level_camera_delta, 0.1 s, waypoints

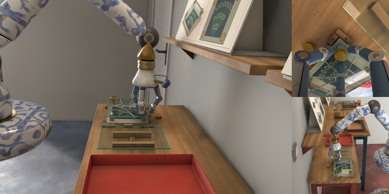R 10 289 795, 0 100 0, -96 0 -29, 35, tips 0 -25 147, 22 12 147, -22 13 147. Base. Camera 342, 2 29 96, 100 -6 0

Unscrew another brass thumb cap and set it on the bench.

R500501500500500500488t500507500i496498500m505497500 B500501500
